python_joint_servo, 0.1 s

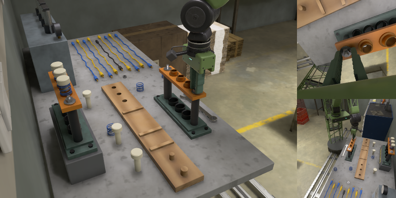R joints 6 37 109 0 34 133, 802 -74 150, 0 0 -100, 66 -75 0, 23. Torso joints 688. Base. Camera 660 679 600, 32 -79 -53, -94 -35 -4
arm.servo_j([0.099, 0.649, 1.908, -0.002, 0.587, 2.321])
arm.gripper.move(0.023)
torso.move(0.688)
base.move(0.000, 0.000, 0.000)

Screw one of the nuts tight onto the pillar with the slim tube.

arm.servo_j([0.099, 0.649, 1.908, -0.004, 0.586, 1.974])
arm.gripper.move(0.022)
